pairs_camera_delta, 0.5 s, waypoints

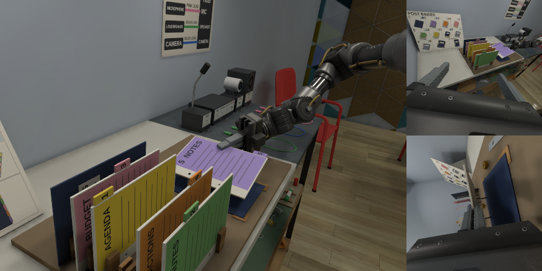R 50 33 782, -81 37 -45, 4 81 59, 4. L 90 95 83, -51 -1 86, 86 -5 50, 110. Base. Camera 419, 9 -92 -38

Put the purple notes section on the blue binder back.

R: position x=-1 y=+10 z=+6 rotation rx=-0.5 ry=-0.5 rz=+0.0 grip=-3 | L: position x=+0 y=+0 z=+0 | base forward=+0 left=+0 turn_left=+0.0
